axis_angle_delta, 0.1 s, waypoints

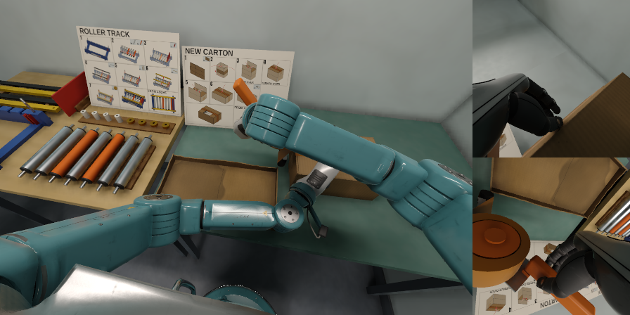R 558 49 248, 98 -10 -20, -9 66 -74, 16, tips 17 30 124, 22 62 126, 5 59 123. L 515 -186 124, 72 -43 -54, -47 28 -84, 5, tips 15 -37 124, 21 -57 125, 4 -58 125. Base. Head 12 52. Camera 149 17 574, 60 13 -79, 21 -98 0

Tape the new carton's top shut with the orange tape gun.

right position: -0.1 -0.4 -0.6; rotation: -0.91 -0.14 0.39 11.9; gripper: 0.0; thumb: -1.0 2.5 -1.0; index: -0.1 -1.5 -0.5; middle: 0.0 -1.1 -0.5
left position: -0.2 0.0 -1.3; rotation: 0.37 0.88 0.31 1.2; gripper: 3.6; thumb: 0.2 3.2 0.3; index: 0.0 0.0 0.0; middle: 0.0 0.0 0.0
base: 0.1 0.0 0.0
head: -1.0 -0.6
